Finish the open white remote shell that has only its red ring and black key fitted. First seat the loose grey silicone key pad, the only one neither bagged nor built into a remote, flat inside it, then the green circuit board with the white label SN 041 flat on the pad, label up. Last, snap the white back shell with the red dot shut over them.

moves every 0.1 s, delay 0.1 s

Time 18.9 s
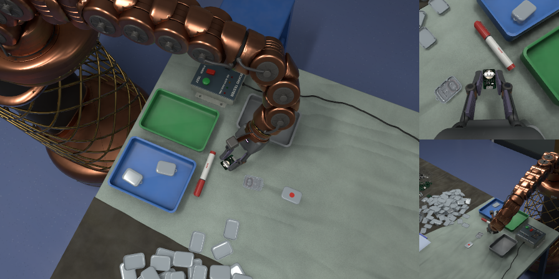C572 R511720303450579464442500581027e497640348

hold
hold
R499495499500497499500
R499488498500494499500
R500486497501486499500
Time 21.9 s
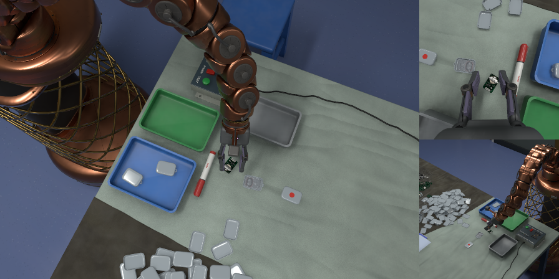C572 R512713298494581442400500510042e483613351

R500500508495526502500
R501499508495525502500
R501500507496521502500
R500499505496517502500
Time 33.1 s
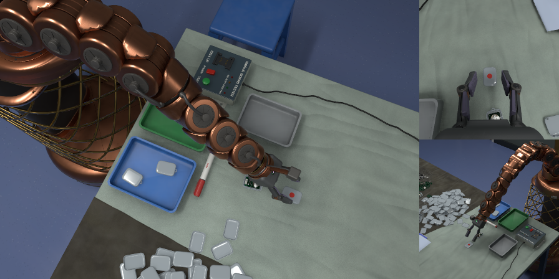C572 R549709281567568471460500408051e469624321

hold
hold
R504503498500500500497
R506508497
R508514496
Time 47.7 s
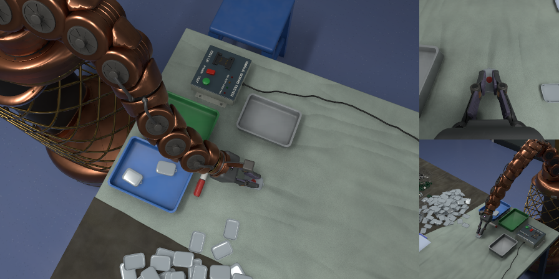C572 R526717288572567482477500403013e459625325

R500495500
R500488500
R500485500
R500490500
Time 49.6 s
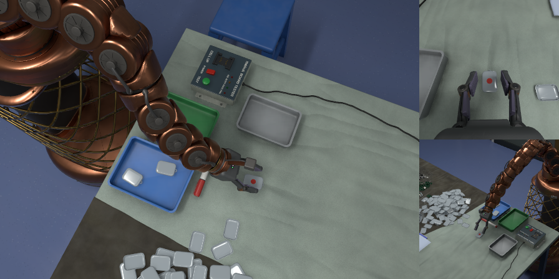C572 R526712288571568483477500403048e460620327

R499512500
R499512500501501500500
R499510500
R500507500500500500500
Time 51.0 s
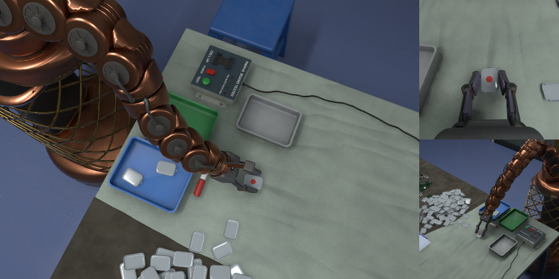C572 R526718288571568483476500403038e459625325

hold
R500500500500500500492
hold
hold
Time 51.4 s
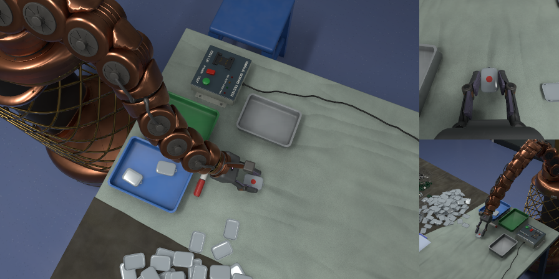C572 R526718288571568483476500403037e459625325

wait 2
R499496500
R497492501
R490490503
R481491505
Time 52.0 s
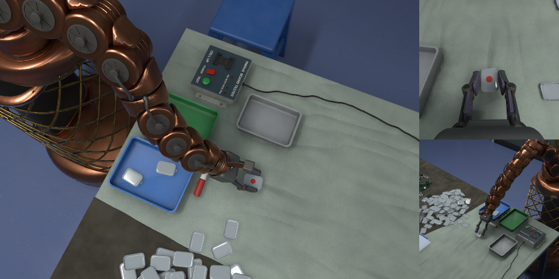C572 R526717288571568483476500403037e459624326

R476493506
R475496506e496493513
R477500506
R480503505e498497504
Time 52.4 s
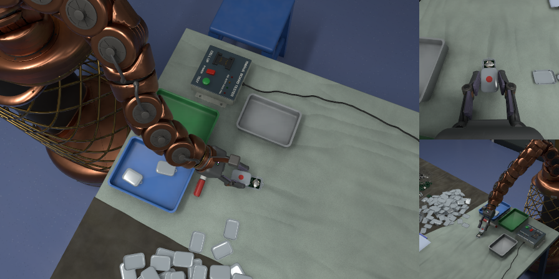C572 R516713290572568482476500403037e458620333

R486503503
R493501503
R496501501500500501500
hold
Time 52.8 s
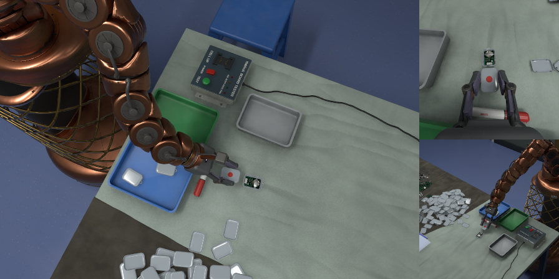C572 R510714292571568482476500403037e457620334

R500500500
hold
hold
hold
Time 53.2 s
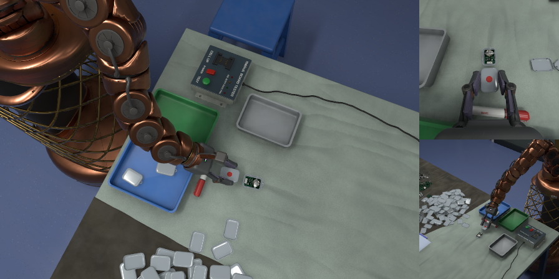C572 R509714292571568482476500403037e457620335

hold
R500501500
R500502500
R500506500
R499510500
R499511500
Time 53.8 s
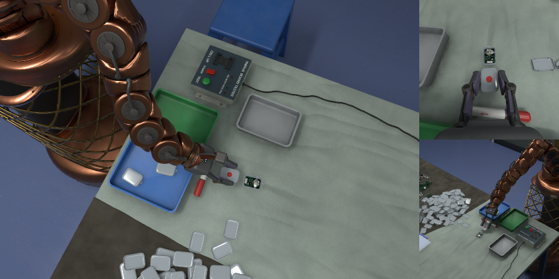C572 R510715292571568482476500403037e457621334

R500510500
R500507500
R500504500
hold
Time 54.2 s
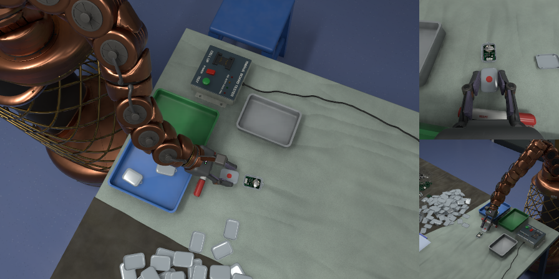C572 R509719292571568482476500403037e457624333

R500501500
hold
hold
R500500500500500500511
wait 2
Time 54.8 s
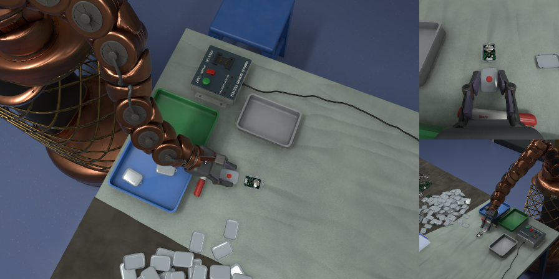C572 R509719292571568482476500403038e457625333

hold
hold
hold
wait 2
R500495500
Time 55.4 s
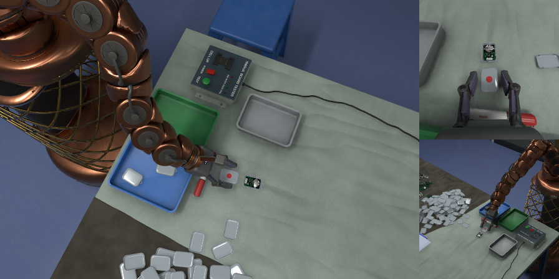C572 R510719292571568482476500403048e457625333

R502489500
R510484497500500501500
R520483495
R530487493501499501500
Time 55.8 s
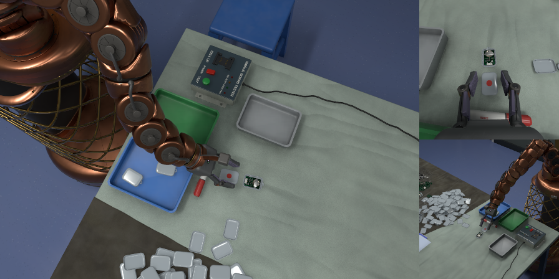C572 R511715292571569482476500403048e457621334

R534495492501499502500
R530501492
R524504494500500501500
R515505496
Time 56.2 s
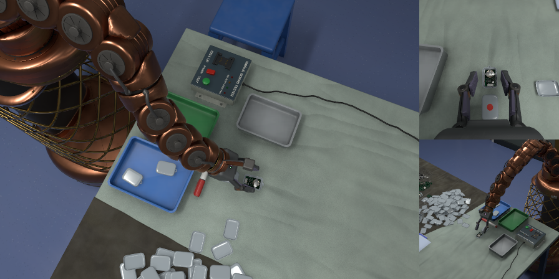C572 R524713289569571484477501403048e460619326

R507506499
R502504500
hold
hold
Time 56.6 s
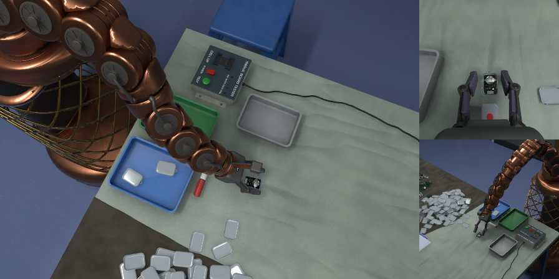C572 R528715288568571484477500403048e461621323

R500499500
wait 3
R500502499500500500482
R500504499
R499506499
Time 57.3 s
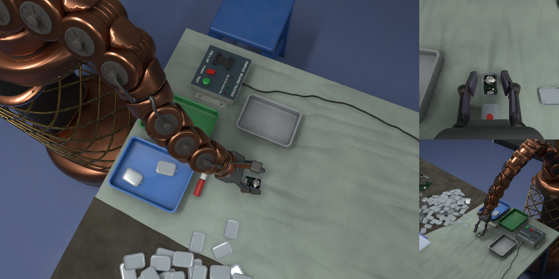C572 R528715287569571484477500403048e461621323

R499506500
R500504500
R500502500
hold
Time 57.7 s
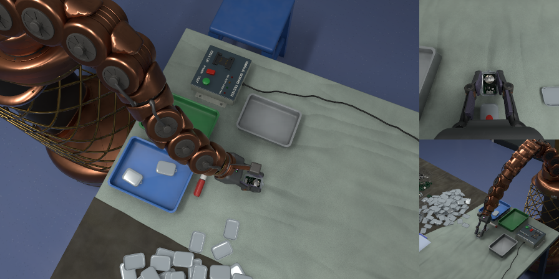C572 R528718287569571484477500403030e461623322

hold
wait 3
R500500500500501500486
hold
hold
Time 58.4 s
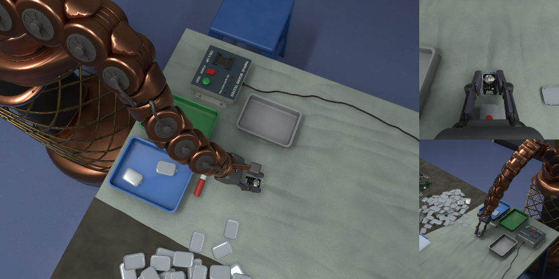C572 R528718287569571483476500403030e461624322

hold
hold
hold
hold
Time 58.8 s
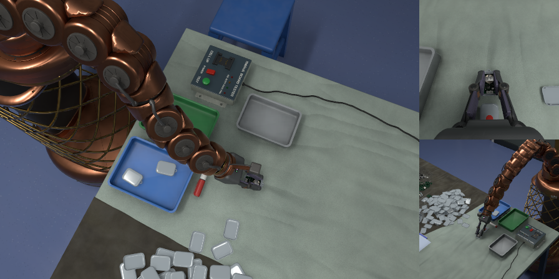C572 R528718287568571483476500403018e461624323

hold
R501501500
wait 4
R501501501
hold
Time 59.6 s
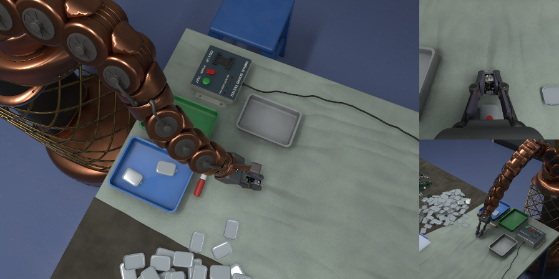C572 R528718287569571483476500403017e461624323

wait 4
R500500500
R500499500
hold
R501499500
R501500500
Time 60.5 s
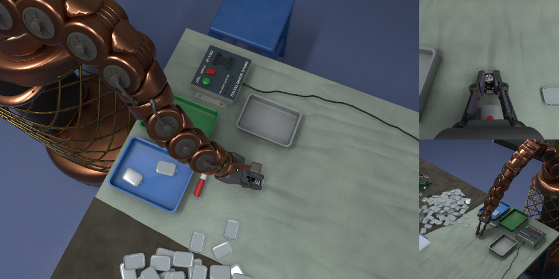C572 R528718287568571483476500403017e461623323

R501500501
hold
hold
hold
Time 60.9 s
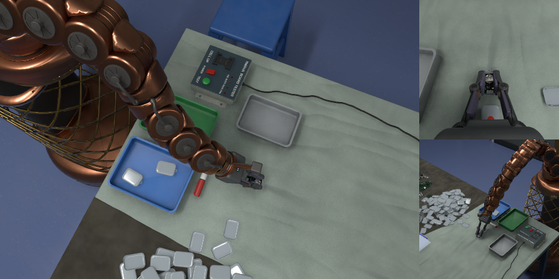C572 R529718288568571483476500403016e461623323

hold
R500500500500500500513
hold
hold
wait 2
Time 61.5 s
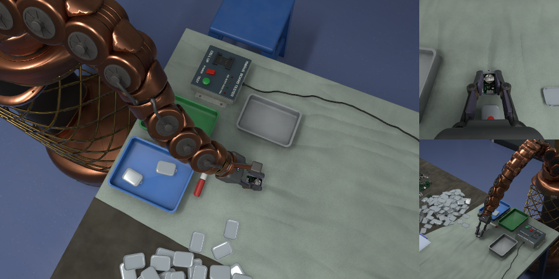C572 R529718288568571483476500403028e461623323

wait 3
R501501500
hold
R501501500
hold
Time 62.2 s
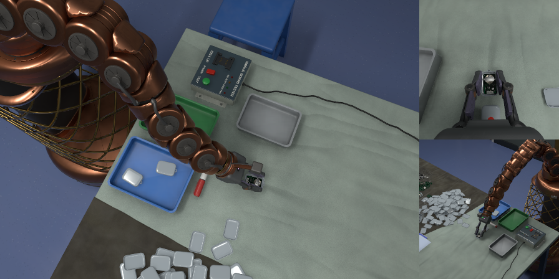C572 R529718288568571483476500403029e461624323

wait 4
R500500500500500500488
hold
hold
hold
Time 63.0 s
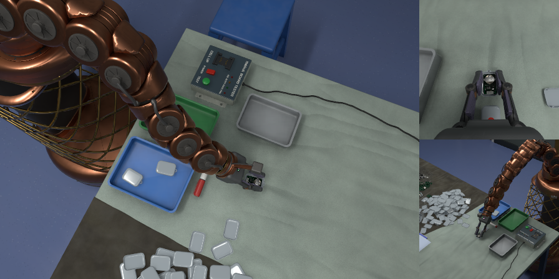C572 R529718288568571483476500403024e461624323

hold
hold
hold
hold
R500499500
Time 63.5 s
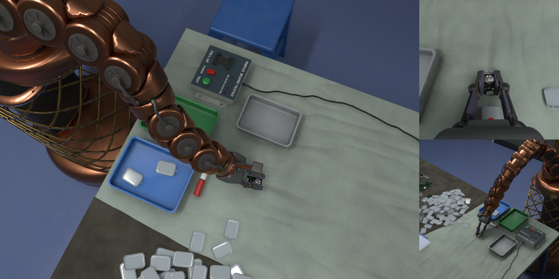C572 R529718288568571483476500403019e461624323

hold
R500499500
hold
hold
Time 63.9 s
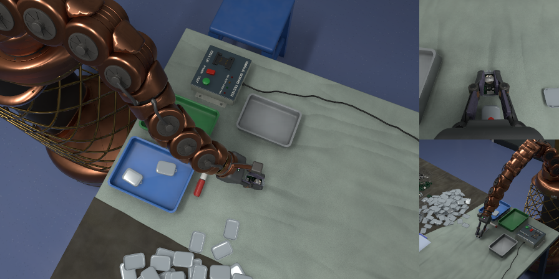C572 R529718288568571483476500403019e461624323

R501500500
hold
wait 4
R500500500500501500500
R500500501500503500500
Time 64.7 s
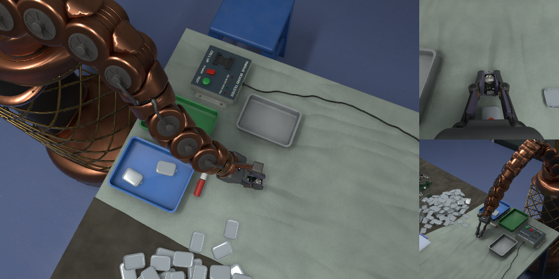C572 R529718288568571483476500403019e461624323

R500500501500503500500
R500499501500502500500
hold
hold
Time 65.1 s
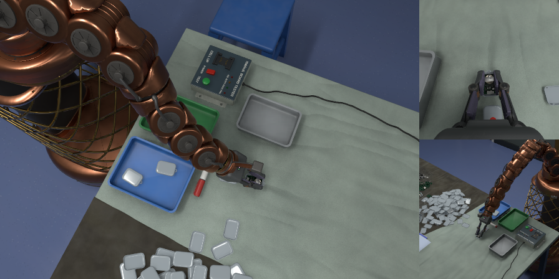C572 R529718288568571481472500404019e462624325

hold
R500500500
hold
hold
R500500500500500500511
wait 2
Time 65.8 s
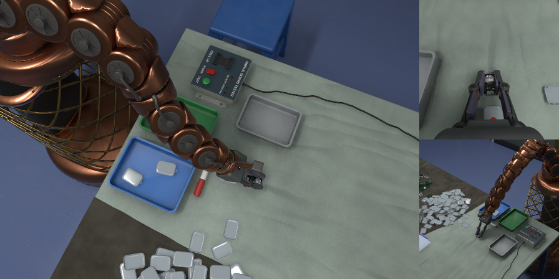C572 R529718288568571481472500404020e462624325

hold
hold
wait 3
R498491500500500500520
R494483501
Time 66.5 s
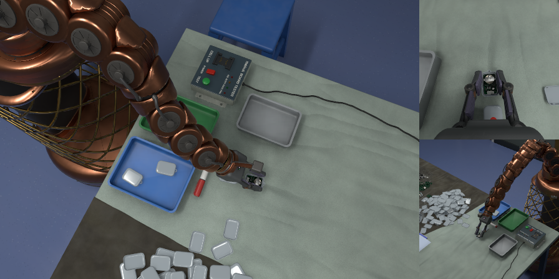C572 R529718288568571481472500404030e462624325

R477479505
R459483509500499501500
R454489510500498501500
R458498509501498502500
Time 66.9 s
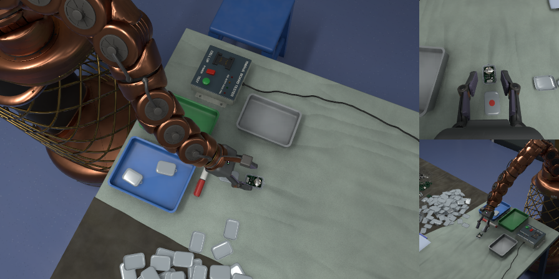C572 R520710290568570481473500404050e459616333

R469502506
R481502503e497497502
R491502502
hold
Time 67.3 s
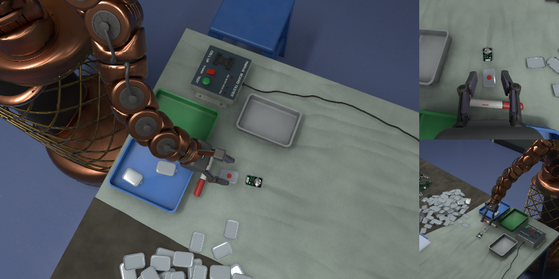C572 R506709293568571482474500403050e456615339

hold
hold
hold
R503504499
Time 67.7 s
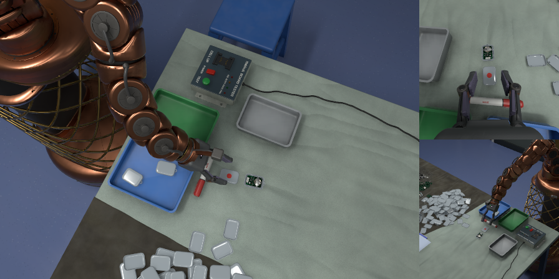C572 R506709293567572482475500403050e456615338

R506509499500499500500
R509514499e504507488
R508518499e505509484
R504518499
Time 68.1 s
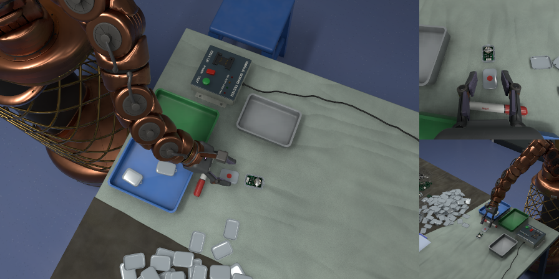C572 R509714293568572483476500403050e457617335

R500514499
R498511500500500501500
R499506499
R500502500
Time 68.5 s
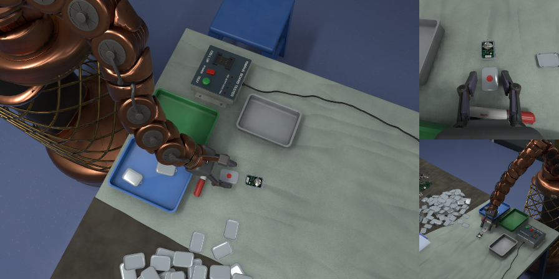C572 R509719293567572483476500403050e458621332

hold
hold
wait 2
R500500500500500500480
hold
